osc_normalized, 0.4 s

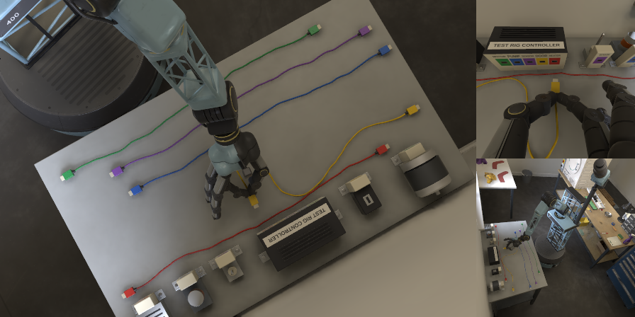R 808 40 65, 63 -27 -73, -38 -92 1, 0, tips 0 -8 176, 30 94 176, 0 10 178, -30 94 177. Base. Camera 820 -11 1486, -6 6 -100, 72 70 0

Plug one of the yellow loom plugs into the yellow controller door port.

[0.140, 0.093, -0.035, 0.012, 0.002, 0.194, 1.00, 0.000, 0.000, 0.000, 0.000, 0.000, 0.000, 0.000, 0.000, 0.000, 0.000, 0.000, 0.000, 0.000, 0.000, 0.000]
